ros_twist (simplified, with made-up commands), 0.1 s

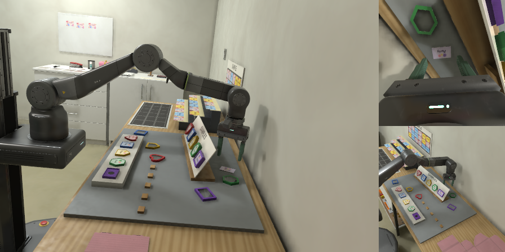R 798 -118 76, 0 0 -100, -92 39 0, 71. Base. Camera 597 -1148 487, 3 96 -29, 99 0 10

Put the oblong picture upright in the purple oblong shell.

twist: {linear: {x: 0.004, y: -0.001, z: -0.072}, angular: {x: 0.02, y: -0.03, z: 0.04}}
gripper: {position: 0.071}
cmd_vel: {linear: {x: 0.000, y: 0.000}, angular: {z: 0.00}}
